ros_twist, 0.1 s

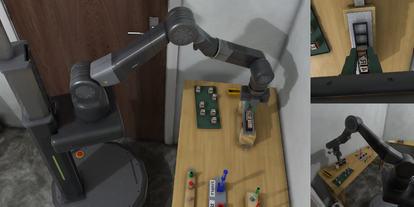R 709 -187 111, 0 0 -100, 92 -39 0, 19. Base. Camera 84 -934 1274, 16 60 -78, 96 -27 -1

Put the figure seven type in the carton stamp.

twist: {linear: {x: 0.002, y: 0.004, z: -0.027}, angular: {x: 0.00, y: 0.00, z: 0.00}}
gripper: {position: 0.000}
cmd_vel: {linear: {x: 0.000, y: 0.000}, angular: {z: 0.00}}
